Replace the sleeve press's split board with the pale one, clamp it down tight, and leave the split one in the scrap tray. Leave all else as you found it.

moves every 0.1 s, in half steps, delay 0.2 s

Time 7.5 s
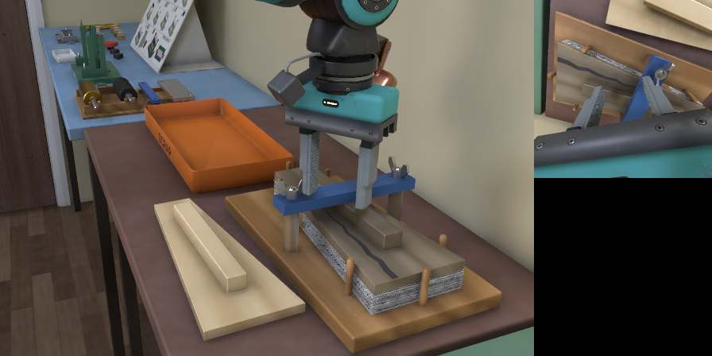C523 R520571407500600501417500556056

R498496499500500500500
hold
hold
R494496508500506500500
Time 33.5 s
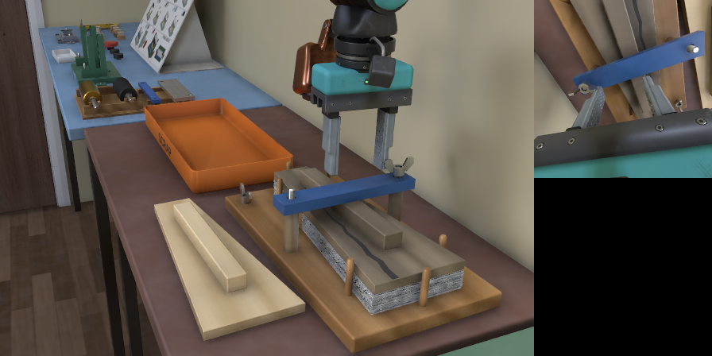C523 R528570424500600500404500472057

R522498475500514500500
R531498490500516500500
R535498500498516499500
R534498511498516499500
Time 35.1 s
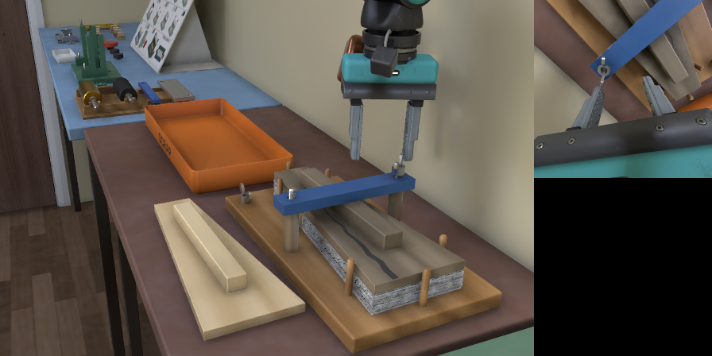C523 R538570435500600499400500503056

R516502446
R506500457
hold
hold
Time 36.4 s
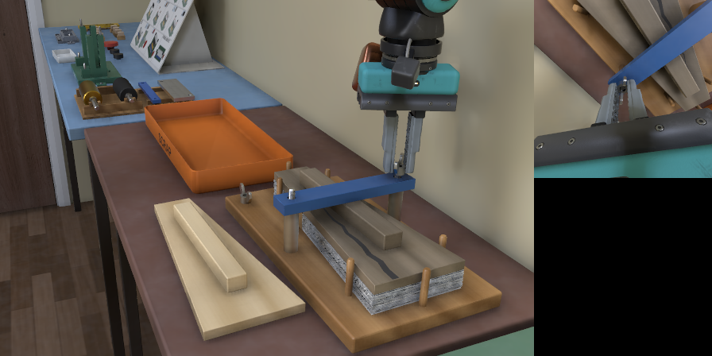C523 R542571427500600500400500503014

R499496497500426500500
R499496497500398500500
R499496497500390500500
R499494497500388500500
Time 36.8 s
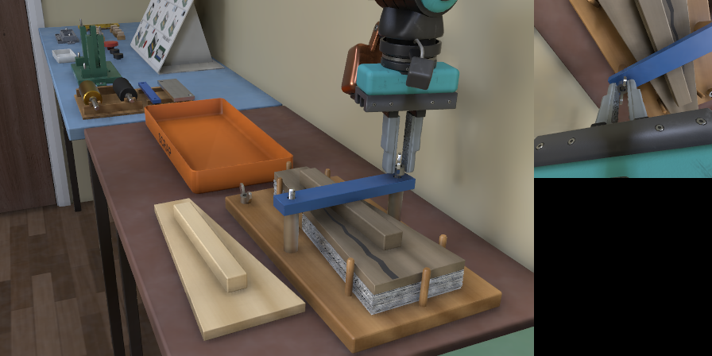C523 R541571427500600499405500469014

R501494498500388500500
R501492498500386500500
R501492498500392500500
R501494498500426500500
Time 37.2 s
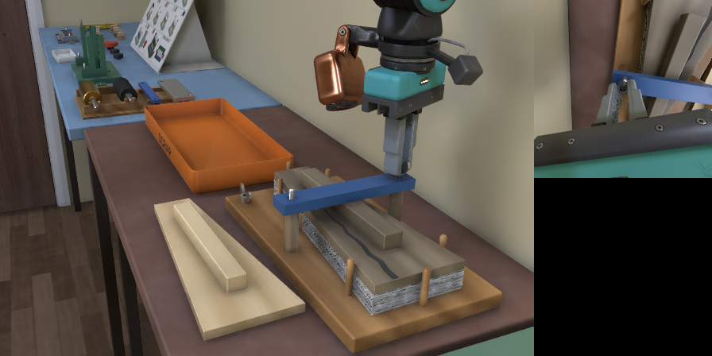C523 R541571427500600499446499416014

R501496498500462500500
hold
hold
hold
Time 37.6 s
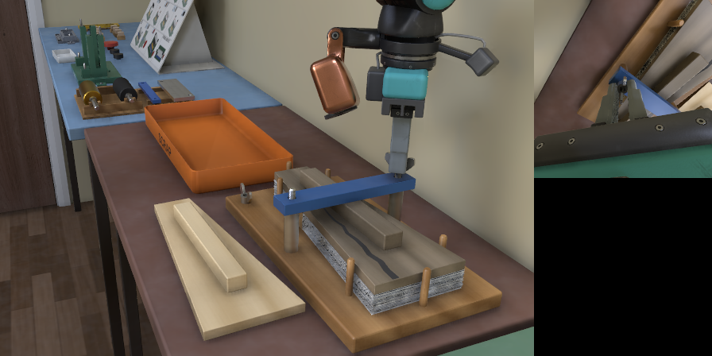C523 R541570427500600499477499403014

R501478498503502499500
R496462498503508499500
R480458500503536497500
R459472499501568498500
R441488500500600500500
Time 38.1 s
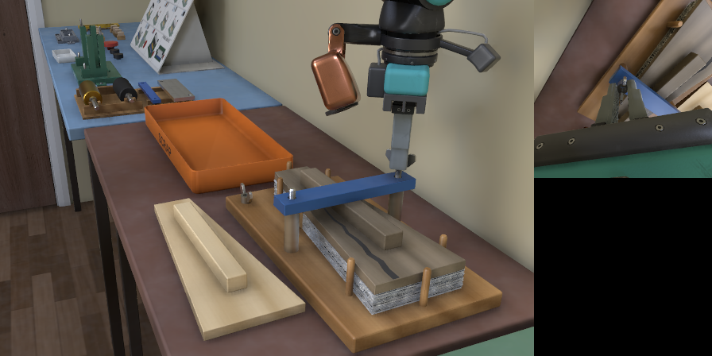C523 R541567427500600500475500403014

R432498500500616500500
R427502502500622500500
R425502501500624500500
R426502499500624500500
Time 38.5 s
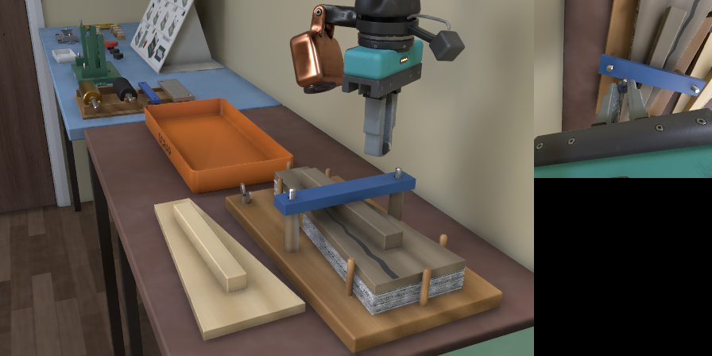C523 R531565428501600500425500434014

R426502499502626501500
R426502499501626498500
R426502499501626498500
R428504500500626500500
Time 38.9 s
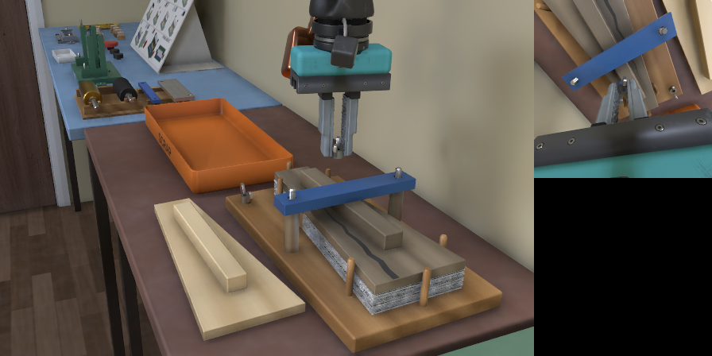C523 R519566428500600499400500503014

R433508498500626500500
R441514500500626500500
R448522498500628500500
R461530500500630500500
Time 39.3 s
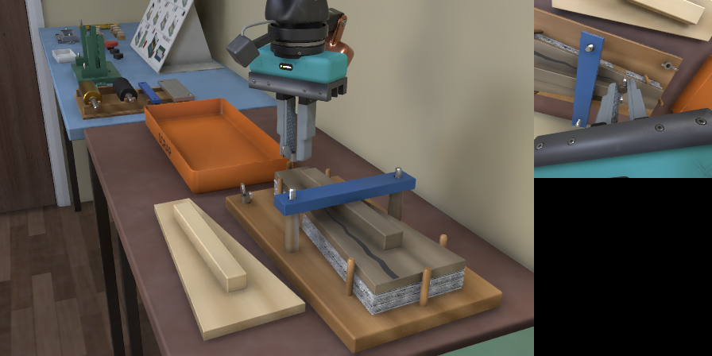C523 R506567428500600499430501572014

R470540499500630500500
R483550499500630500500
R492556499500632500500
R496558498500618500500
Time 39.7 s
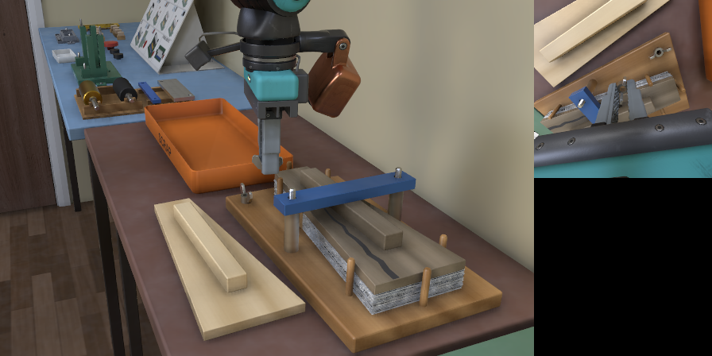C523 R500574428499600499501501600014

R498556499500592500500
R498550499500558500500
R499544497
R499534497501510498500
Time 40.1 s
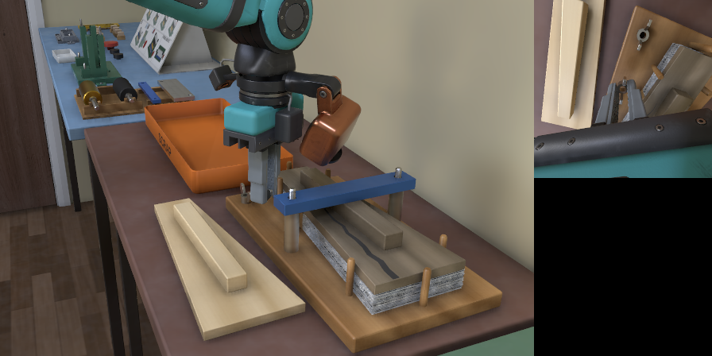C523 R499584428499600500563501578014

hold
hold
hold
R498500499502500501514
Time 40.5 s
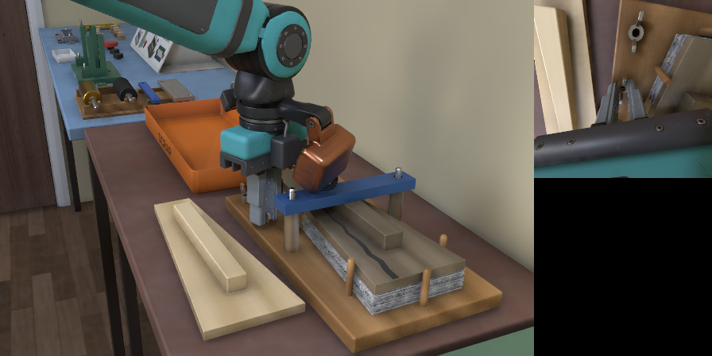C523 R499590428500600499569501573014

hold
hold
hold
R498494499
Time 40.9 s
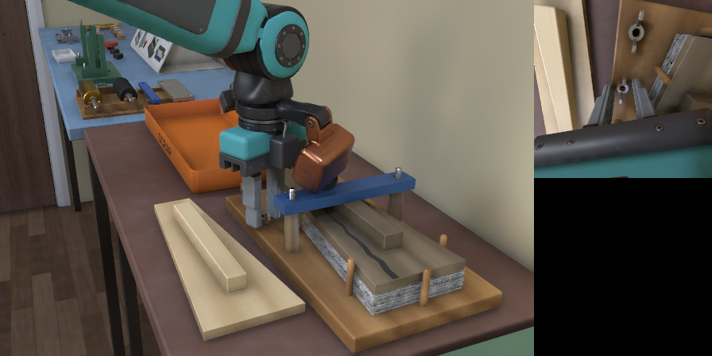C523 R499590428500600499569500573028

R498464499
R498428499
R499408497497494497500
R500412496493488492500
R502428495488478488500
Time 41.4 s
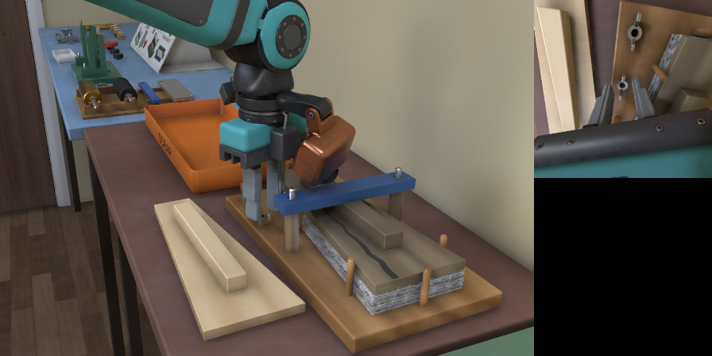C523 R499583428500600500569500573028

R504438495486472483500
R504444495485466480500
R506446496486466478500
R510450493487466476500
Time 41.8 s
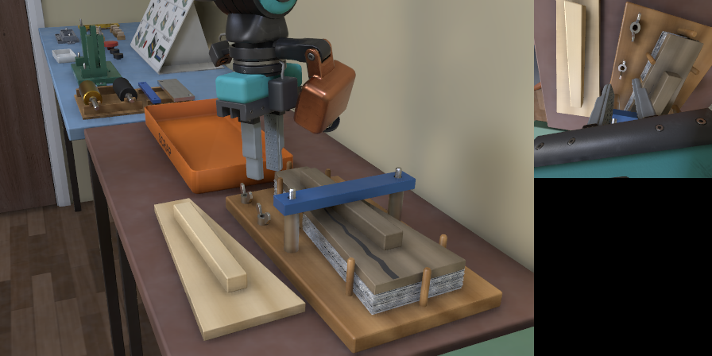C523 R500570428508599493559501581028

R515456491488466477532
R520462489489466475500
R524468487491466476500
R531476481492466474500
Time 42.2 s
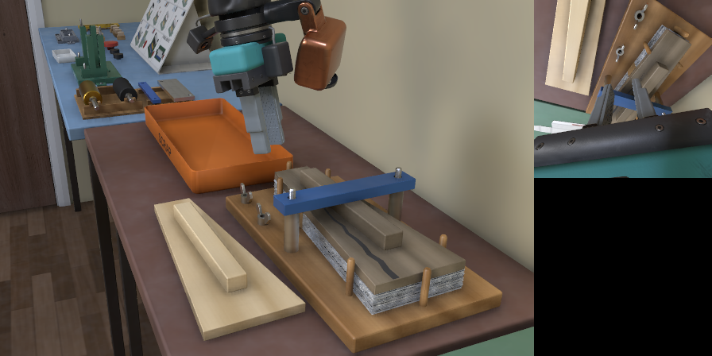C523 R502562427524597489540501591040

R537482477495466473500
R544488476495466473500
R545490474497466472500
R547494475497466472500
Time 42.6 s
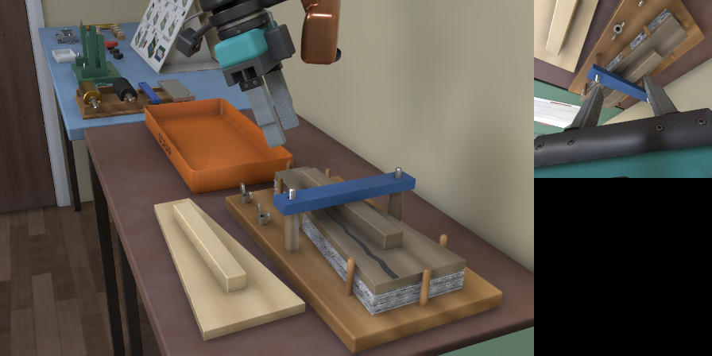C523 R508558424540591491521501598060

R546494477499466473500
R543496478501466474500
R540498479503466473500
R536504483503466473500
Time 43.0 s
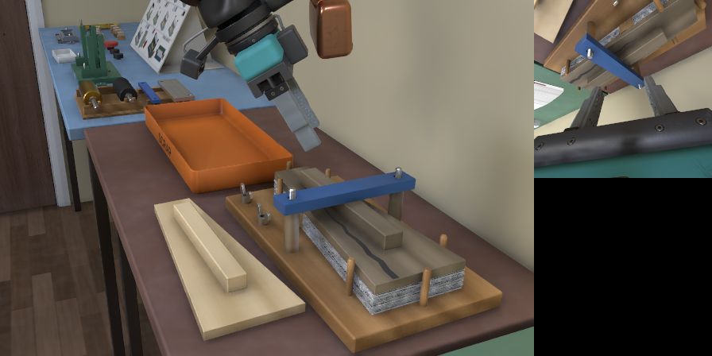C523 R516558420555583499500501600060

R530508487504468471500
R520516494505468474500
R512524497508466473500
R506528501509466475500
